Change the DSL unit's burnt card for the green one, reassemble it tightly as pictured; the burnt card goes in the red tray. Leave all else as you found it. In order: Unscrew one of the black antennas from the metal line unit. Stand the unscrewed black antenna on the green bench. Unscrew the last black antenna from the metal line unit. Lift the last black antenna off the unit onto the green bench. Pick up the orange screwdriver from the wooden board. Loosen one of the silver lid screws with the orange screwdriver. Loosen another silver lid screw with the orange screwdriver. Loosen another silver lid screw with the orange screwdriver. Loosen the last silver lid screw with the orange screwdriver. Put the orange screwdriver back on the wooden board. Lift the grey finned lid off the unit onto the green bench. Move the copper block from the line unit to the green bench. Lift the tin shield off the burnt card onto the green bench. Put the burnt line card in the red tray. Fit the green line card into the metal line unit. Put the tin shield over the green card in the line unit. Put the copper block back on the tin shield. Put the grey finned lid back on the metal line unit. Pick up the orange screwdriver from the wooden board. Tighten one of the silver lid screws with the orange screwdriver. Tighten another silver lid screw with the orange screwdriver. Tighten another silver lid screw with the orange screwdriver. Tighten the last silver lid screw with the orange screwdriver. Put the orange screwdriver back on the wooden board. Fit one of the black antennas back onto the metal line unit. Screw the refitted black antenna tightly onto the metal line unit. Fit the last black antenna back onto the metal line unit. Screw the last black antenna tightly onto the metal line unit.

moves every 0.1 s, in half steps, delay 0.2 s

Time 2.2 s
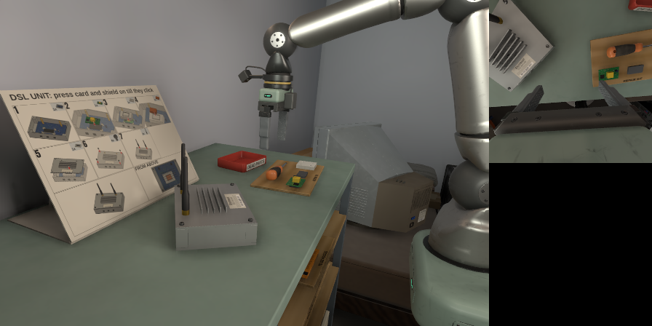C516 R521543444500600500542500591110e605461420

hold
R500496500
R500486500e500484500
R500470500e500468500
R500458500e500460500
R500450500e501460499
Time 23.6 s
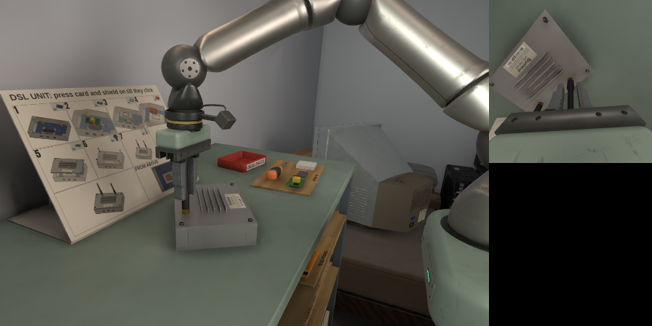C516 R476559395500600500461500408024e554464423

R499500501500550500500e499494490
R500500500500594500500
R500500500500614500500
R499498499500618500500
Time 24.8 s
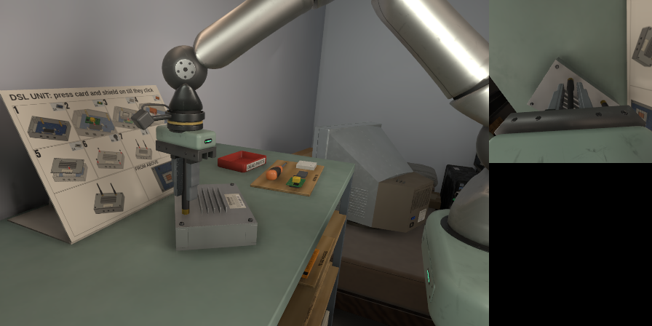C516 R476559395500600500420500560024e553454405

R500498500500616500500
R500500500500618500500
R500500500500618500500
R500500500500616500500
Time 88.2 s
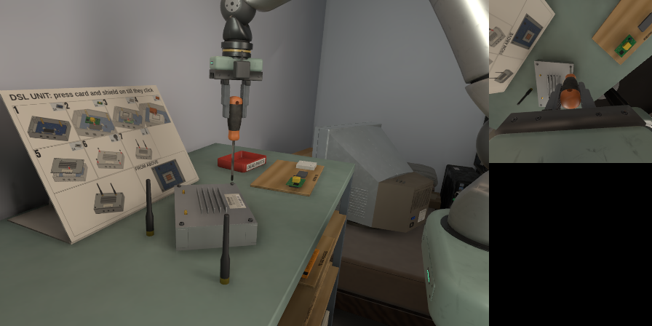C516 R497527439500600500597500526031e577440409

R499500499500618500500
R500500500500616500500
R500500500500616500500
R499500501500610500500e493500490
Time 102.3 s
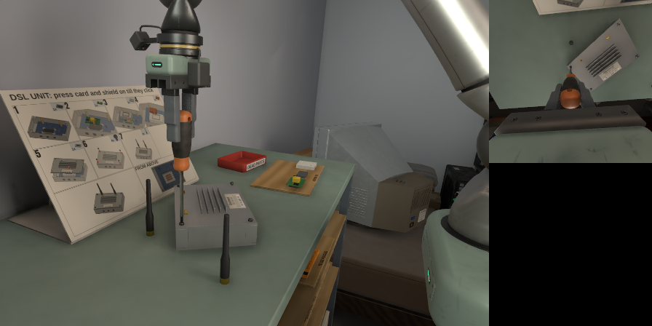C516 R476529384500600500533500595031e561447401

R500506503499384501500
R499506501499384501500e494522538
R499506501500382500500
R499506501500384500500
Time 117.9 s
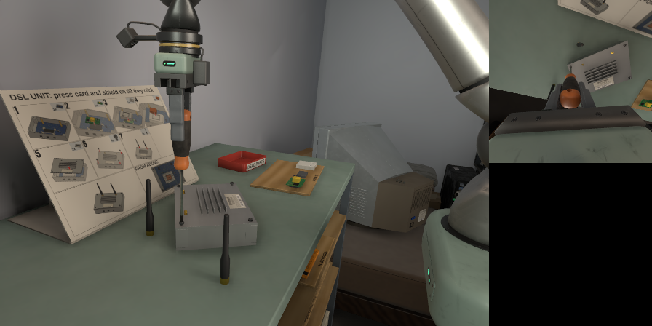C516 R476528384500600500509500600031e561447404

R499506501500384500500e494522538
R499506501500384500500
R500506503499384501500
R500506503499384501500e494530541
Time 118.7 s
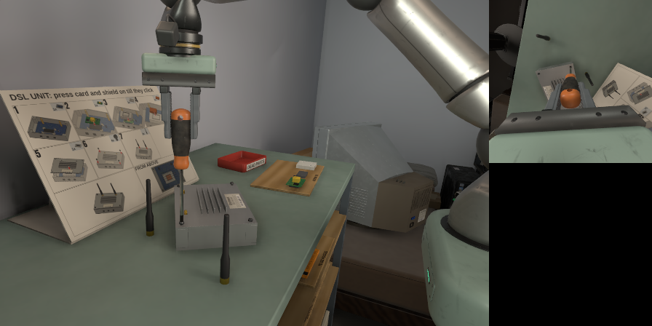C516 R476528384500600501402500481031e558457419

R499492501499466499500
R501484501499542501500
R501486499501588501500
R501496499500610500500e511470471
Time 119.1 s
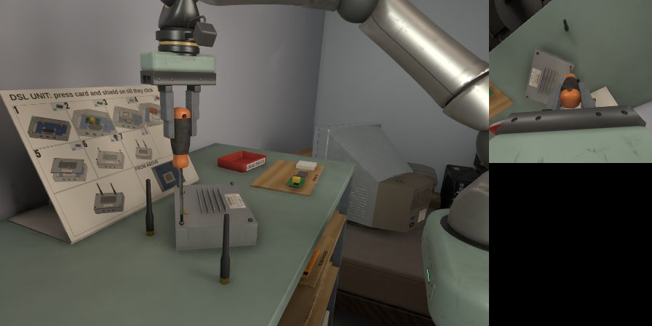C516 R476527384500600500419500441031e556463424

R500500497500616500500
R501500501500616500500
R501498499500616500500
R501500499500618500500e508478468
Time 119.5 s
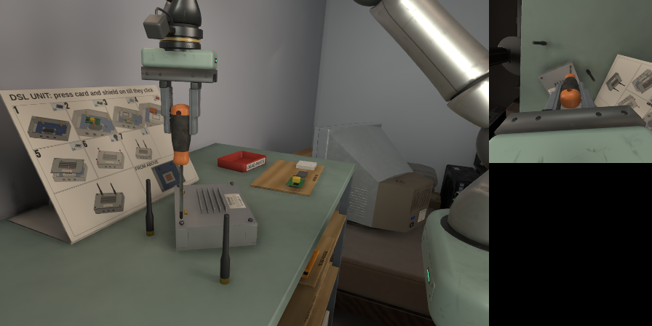C516 R476526384500600500400500509031e559456418

R499500499500618500500
R499500499500618500500
R500498497500616500500
R500498500500616500500e503484470
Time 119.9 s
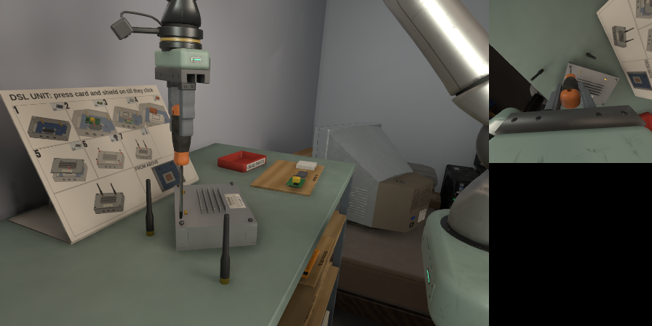C516 R476526384500600500454500589031e561450410

R499500501500618500500
R499500499500618500500
R499500499500616500500
R499500501500616500500e501492475
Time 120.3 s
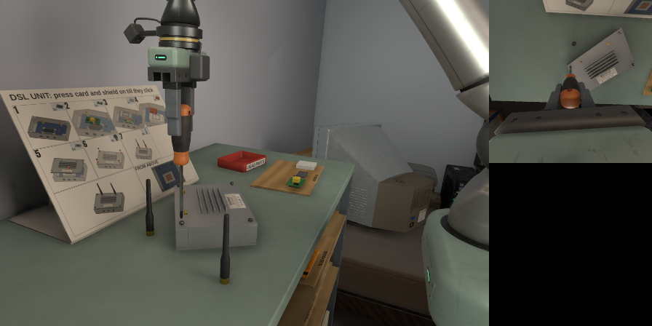C516 R476527384500600500541500591031e562446403

R499500501500618500500
R500500500501618501500
R499500499501616501500
R499500501500616500500e499496479
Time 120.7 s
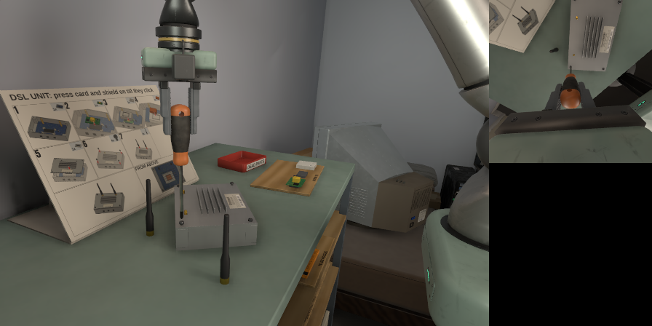C516 R476527384500600500597500525031e562444396

R499500501500618500500
R501500501500610500500
R500498500500568500500
hold
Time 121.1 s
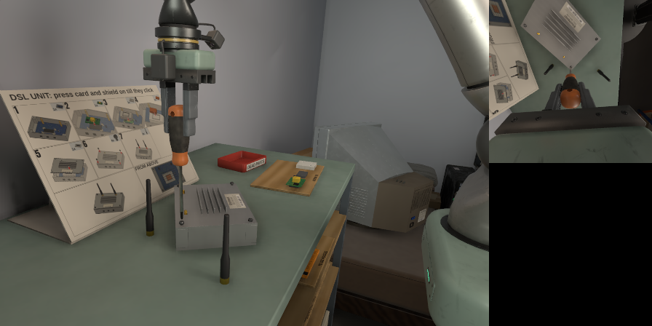C516 R475527384500600500580500440031e562443390

R499500501500504500500
R500500500
hold
R500502500
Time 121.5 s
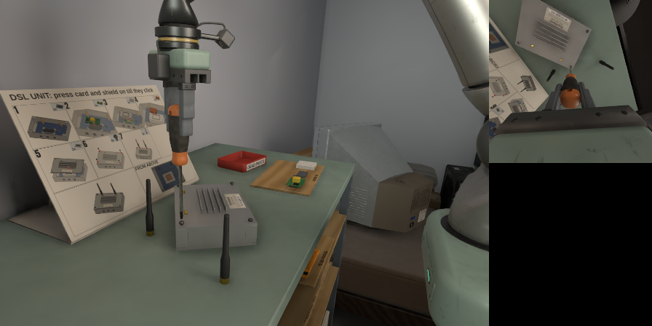C516 R475527384500600500566500425031e562443388

R500510500
R501516499500492500500
R501512499500452500500
R500506500500408500500e499506525
R500506500500388500500
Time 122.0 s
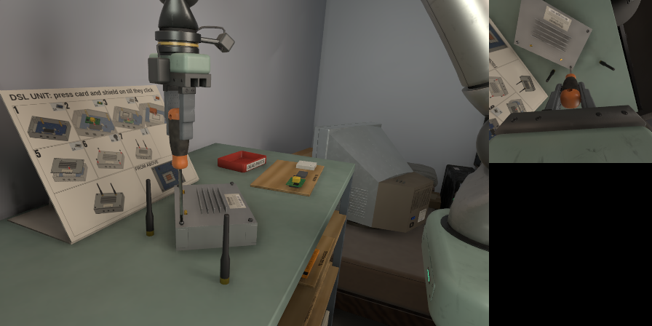C516 R475528384500600500568500427031e562443389

R500506500500386500500
R500506500500384500500
R500506500500384500500e499510531
R501506501500384500500
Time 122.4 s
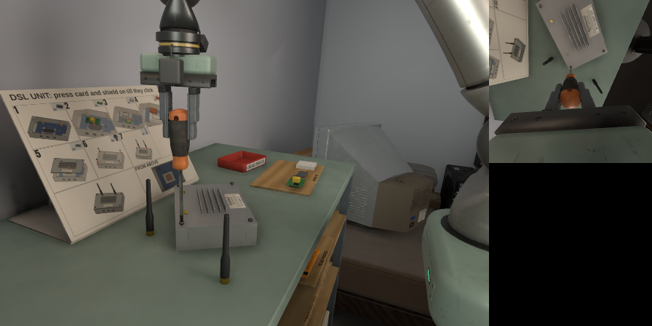C516 R476528384500600500599500484031e562444393

R501506501500384500500
R501506501500386500500
R501506501500386500500e497512535
R500506503500384500500
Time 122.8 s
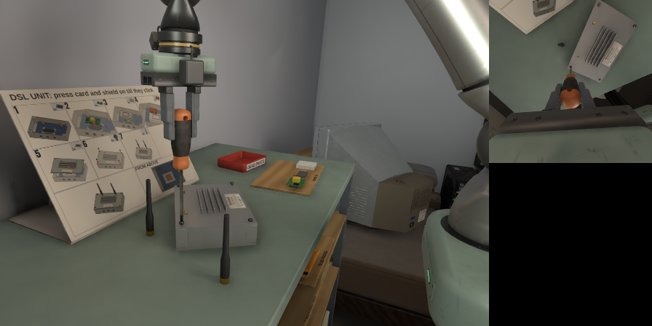C516 R476528384500600500568500574031e562446400

R500506503500384500500
R500506503500384500500
R500506503500384500500e494522538
R500506503500384500500
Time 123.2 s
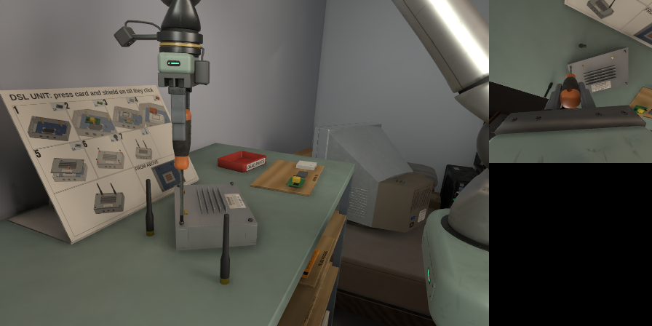C516 R476528384500600500498500600031e561448406

R499506501500384500500
R499506501500384500500e491528541
R499506501500386500500
R498506504497386500500
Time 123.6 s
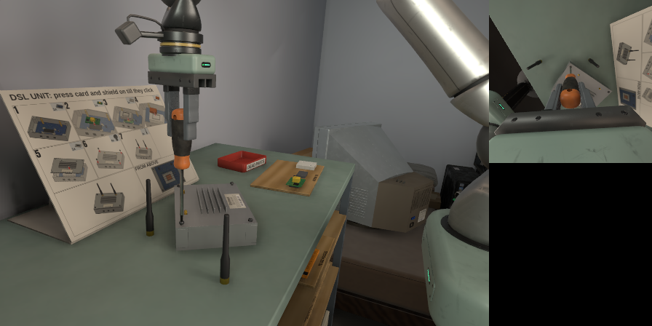C516 R476528384500600500416500554031e560453414

R499506501499384501500e491536538
R499504501500384500500
R499500501500398500500
R499492501500466500500
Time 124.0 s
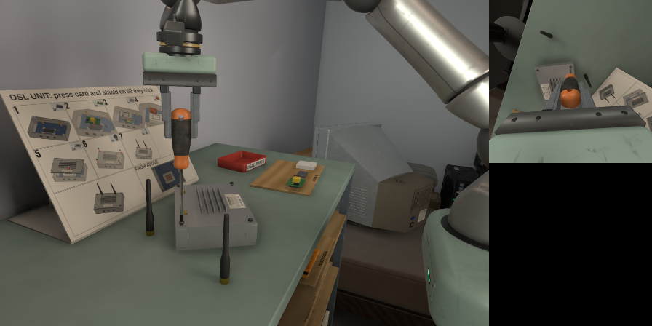C516 R476528384500600500402500481031e558459422

R500484500499544501500e506486492
R501486499500590500500e511474479
R501496501500608500500e511470471
R501500499500614500500
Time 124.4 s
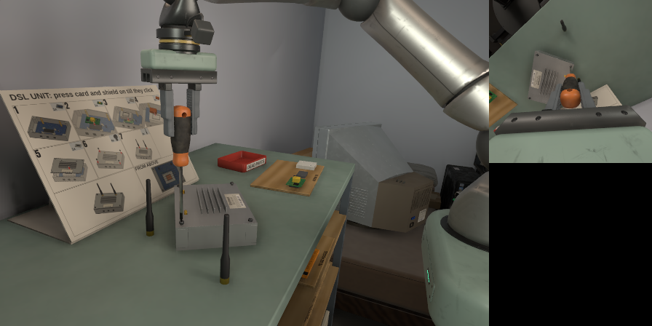C516 R476526384500600500415500448031e557461423

R500500497500618500500
R501500499500618500500
R501498499500618500500e508476468
R501498499500618500500
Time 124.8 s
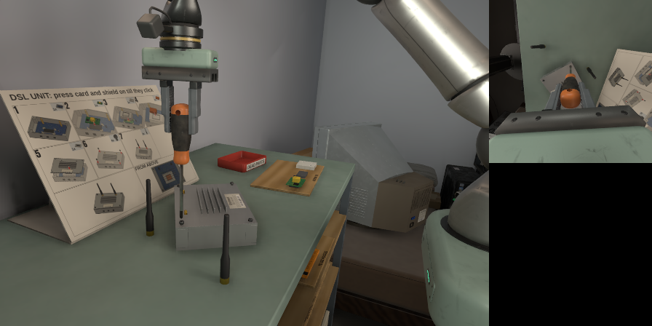C516 R476526384500600500405500530031e560454416

R499500499500616500500
R499500499500616500500
R499500499500618500500e503484470
R499500499500618500500
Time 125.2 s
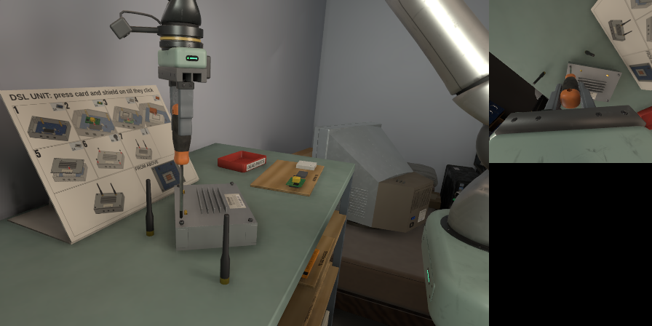C516 R476526384500600500464500593031e561449408

R500500500500616500500
R499500499500616500500
R497500500500618500500e502492473
R499500501500618500500
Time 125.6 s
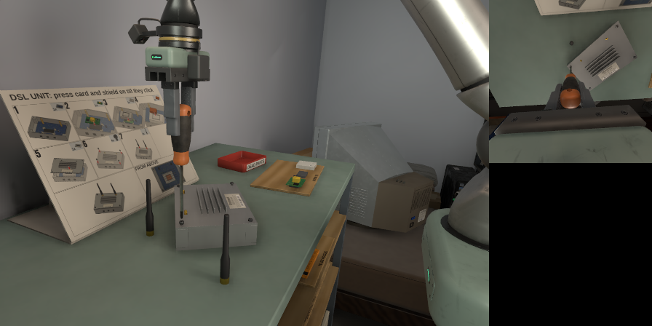C516 R476526384500600500551500586031e562446401

R500498503500616500500
R500498500501616501500
R499500501501618501500e499496479
R499500501500618500500
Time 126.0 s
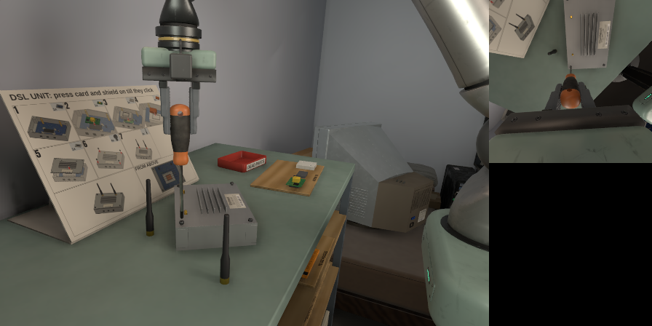C516 R476526384500600500599500514031e562444395

R500500503500610500500
R499500499500568500500
hold
R501500501500502500500
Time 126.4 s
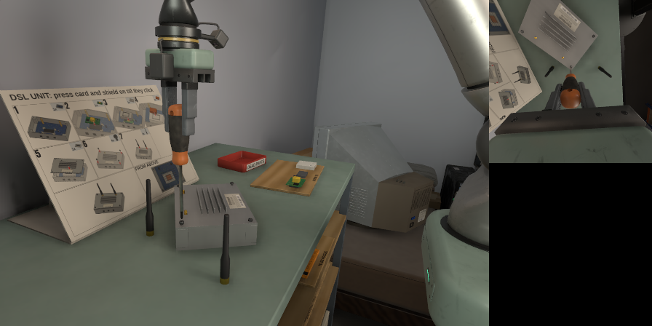C516 R475526384500600500574500433031e562443390

R503500500500500500500
hold
R499510499
R499516499500492500500
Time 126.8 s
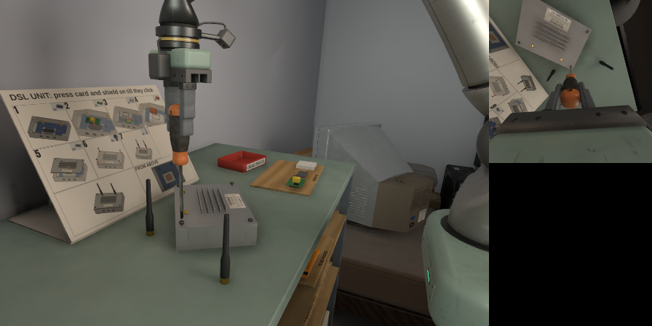C516 R476526384500600500567500426031e562443389

R500512500500452500500
R500506500500408500500
R500506500500388500500e499506528
R500506500500384500500
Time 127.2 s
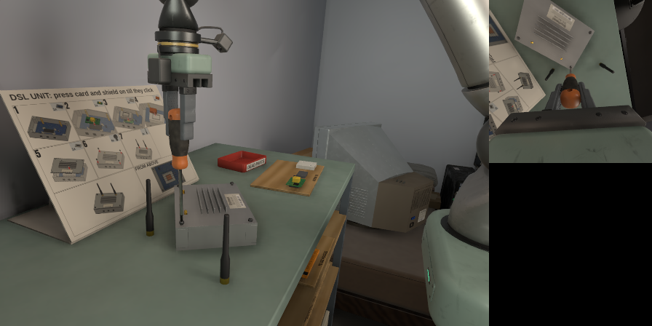C516 R475528384500600500578500437031e562443390

R501506501500384500500
R501506501500382500500
R501506501500382500500e499510534
R501506501500384500500
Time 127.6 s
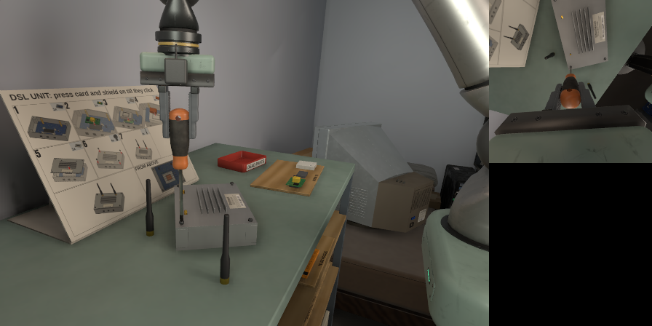C516 R476528383500600500598500518031e562444395

R501506501500384500500
R501506501500384500500
R500506503500382500500e496516537
R500506503500382500500
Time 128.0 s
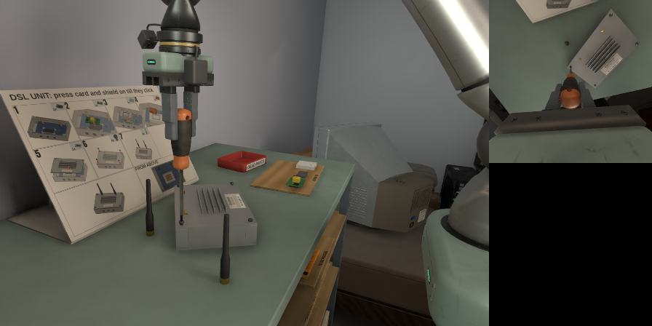C516 R476528384500600500549500587031e562446402

R500506503500384500500
R500506503500384500500e494522538
R500506503500382500500
R500506503500382500500
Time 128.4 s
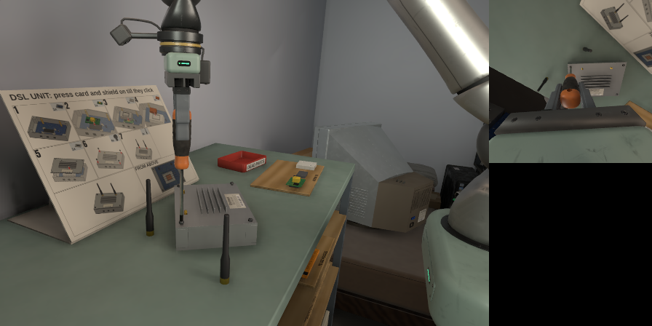C516 R476528384500600500463500593031e561450409

R499506501500384500500e490530539
R499506501500384500500
R497506503499384499500
R499506501499392499500e489534535
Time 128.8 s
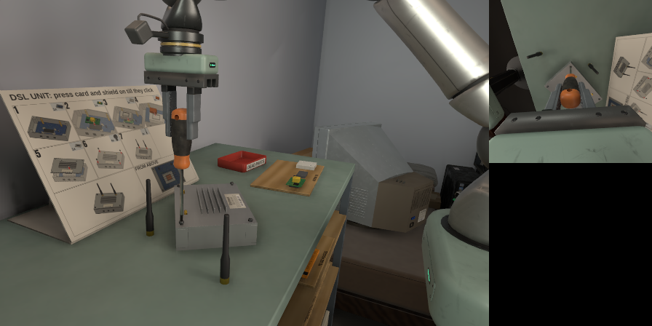C516 R476528384500600501405500531031e559455417

R499506501500432500500
R501506501499474501500
R500506500
hold
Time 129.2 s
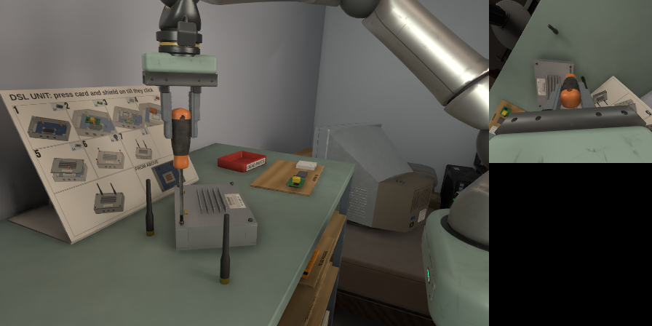C516 R476528384500600500408500460031e557461423

R499504501
R500496500
R500486500500504500500
R503472500500520500500
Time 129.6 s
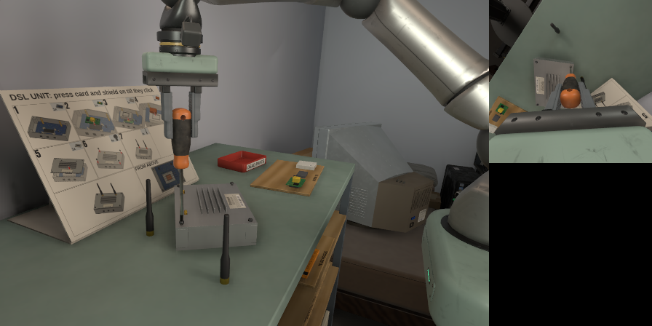C516 R476528384500600500409500458031e557461423

R504468502500540500500
R510474502500568500500
R514484501500592500500e522468477
R520490501500602500500
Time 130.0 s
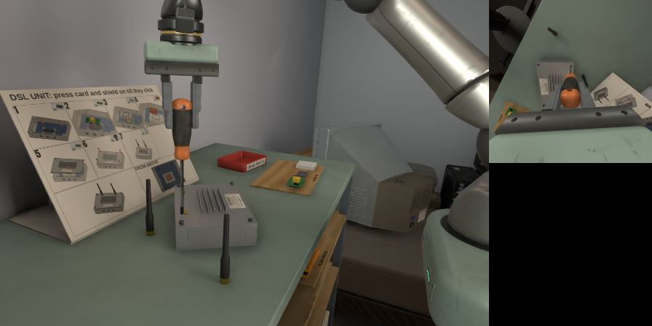C516 R476523385500600500404500473031e559458421

R522494504500604500500
R525496504500604500500
R528498504500604500500e532466470
R527500505499604499500
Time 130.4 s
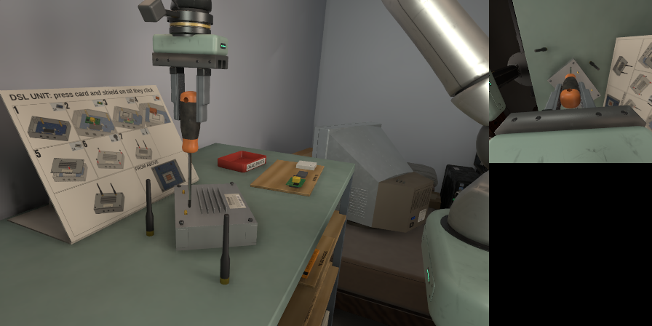C516 R480521385500600500411500545031e565450415

R527500505499606499500
R528498504500606500500
R528498504501604501500
R527500505500604500500
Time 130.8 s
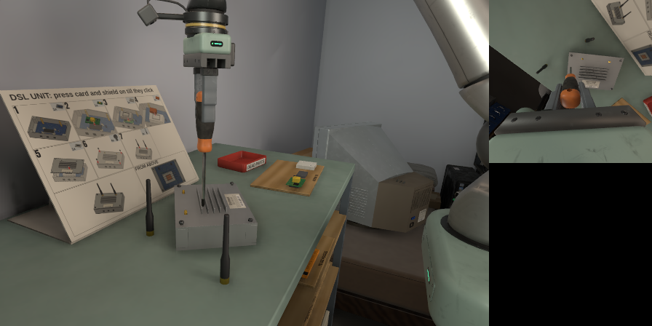C516 R486521386500600500471500596031e572442407

R525500504499604499500e524482473
R527498505500604500500e525484474
R527498508500604500500
R527500505500604500500
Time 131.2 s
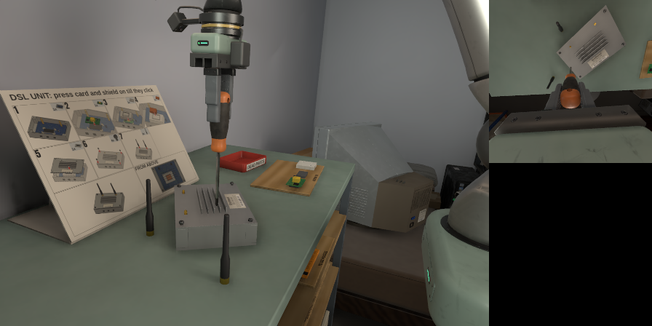C516 R492521387500600500548500588031e578437399

R524500505500606500500
R527500505500606500500
R527500508500604500500
R525500507500604500500
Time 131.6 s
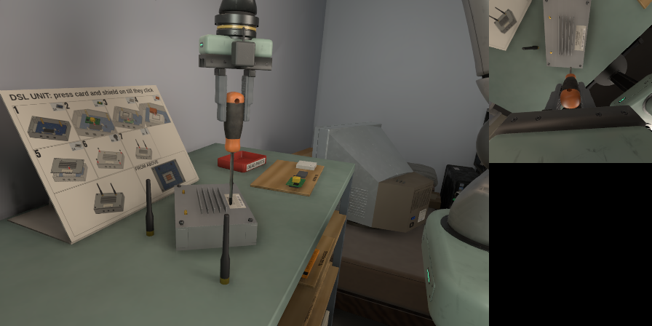C516 R498521388500600500597500526031e584433392

R524502505500604500500
R521506505500604500500
R518510505500604500500
R511514503500598500500
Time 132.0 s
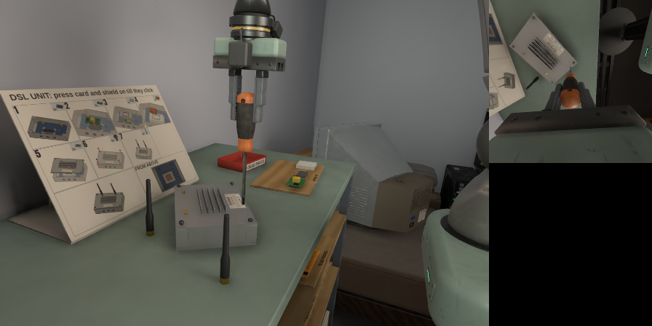C516 R504521390500600500586500449031e589431387

R507518502500584500500
R504518502500554500500
R501514501500526500500
R500508500500510500500
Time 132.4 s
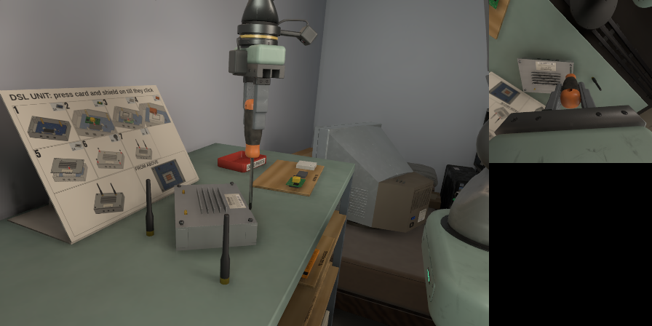C516 R506524391500600500530500405031e590431385

R500502500
hold
hold
R500512500
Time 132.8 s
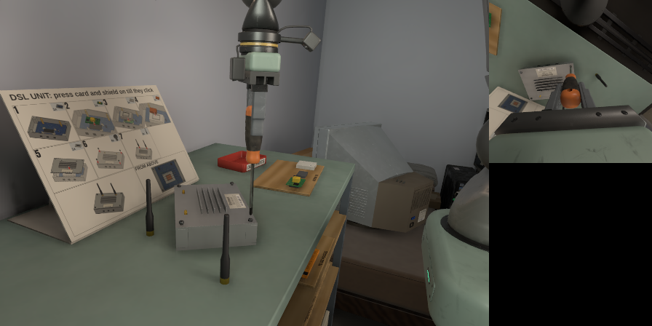C516 R507526391500600500518500402031e589431385

R500524500500492500500e491504514
R499518499500452500500
R500506500500408500500
R501506499500388500500
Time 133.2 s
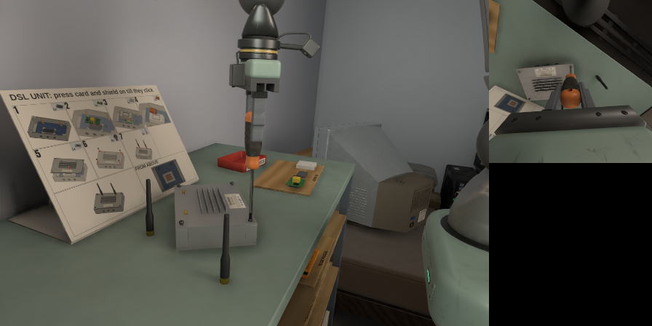C516 R507529391500600500525500403031e588431387

R500506500500384500500
R501506499500384500500
R501506499501384499500
R501506499500384500500e501502516
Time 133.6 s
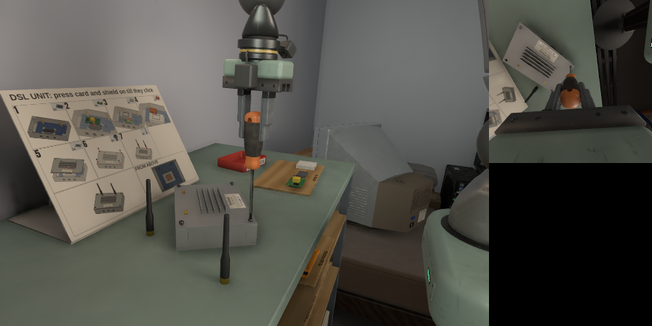C516 R507529391500600500583500444031e588431388

R501506501500384500500
R501506501500384500500
R500506500501384501500
R501506501501384501500
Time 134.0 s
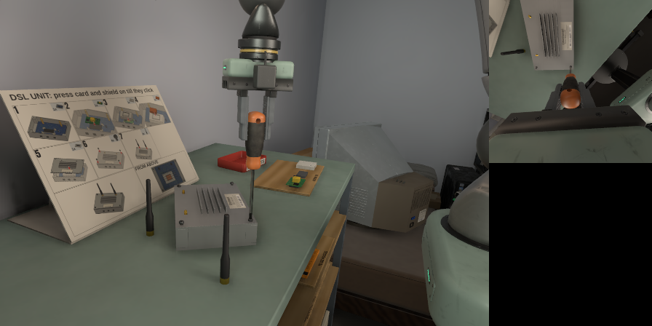C516 R507529390500600499592500538031e589432391

R501506501501382501500e503504521
R501506501501382501500
R500506503500384500500
R499506501500384500500
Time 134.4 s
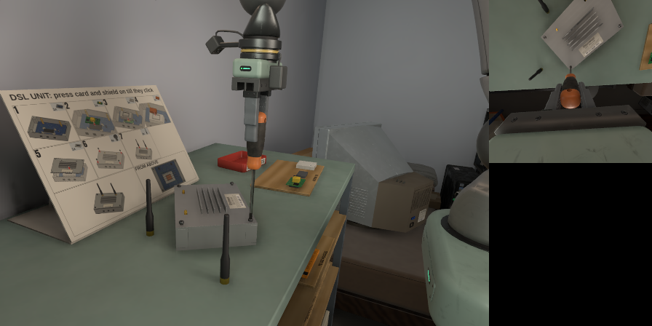C516 R507529390500600500529500596031e589432394

R500506503499384501500
R500506503499384501500e501508537
R500506500499384501500
R499506501499384501500
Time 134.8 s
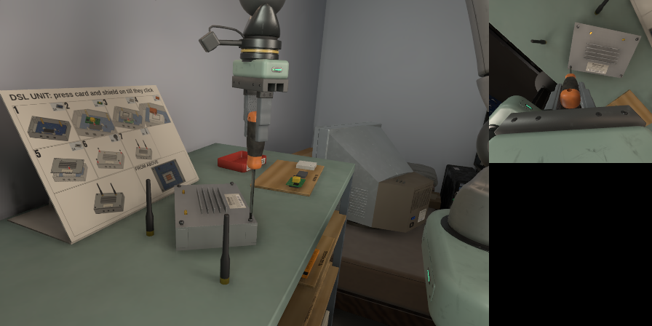C516 R507529391501600500455500589031e589433399

R500506500499384501500e499520555
R499506501499384501500
R499506501497384500500
R499504501497384500500
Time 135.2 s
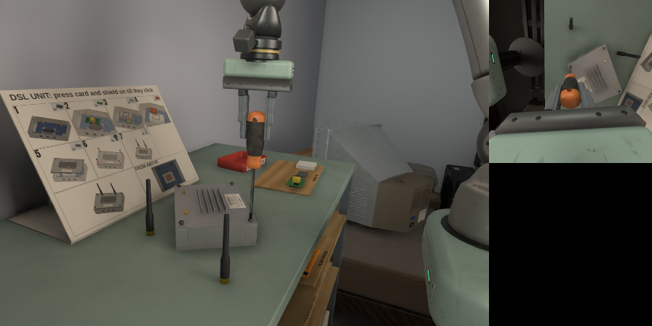C516 R507529391500600501402500522031e589436409

R500500500497396500500e492538565
R500492500499466501500
R501484499500544500500
R503488497499590499500
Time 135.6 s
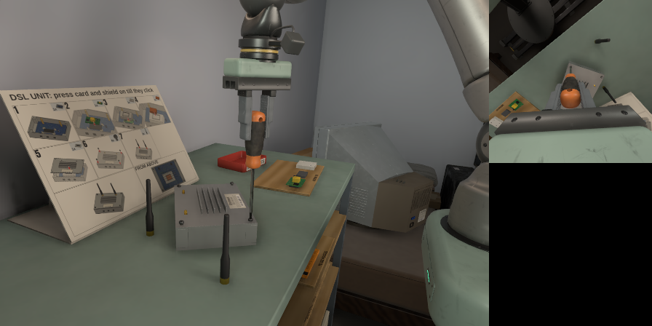C516 R507529391500600500420500440031e588443422

R500496500500608500500
R500500500500614500500e504472439
R500500497500618500500
R500500500500618500500
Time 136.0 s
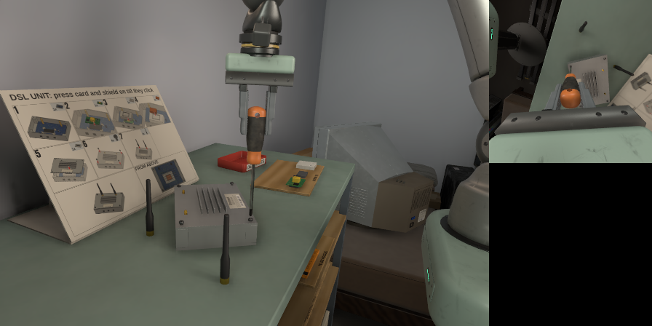C516 R507527391500600500400500505031e590438412

R501498499500616500500
R501500499500616500500
R499500499500618500500e498496474
R499500499500616500500
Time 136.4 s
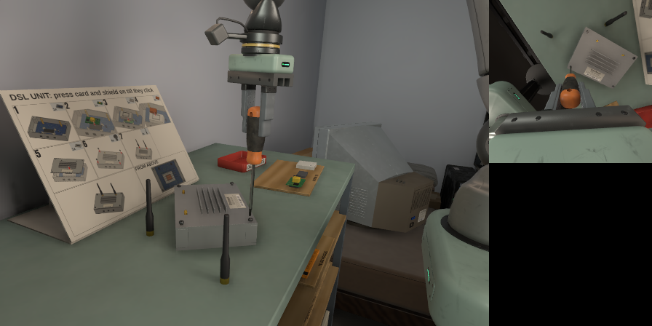C516 R507527391500600500442500581031e591433400

R500500500500616500500
R499500499500618500500
R499500499500618500500
R499500501500618500500
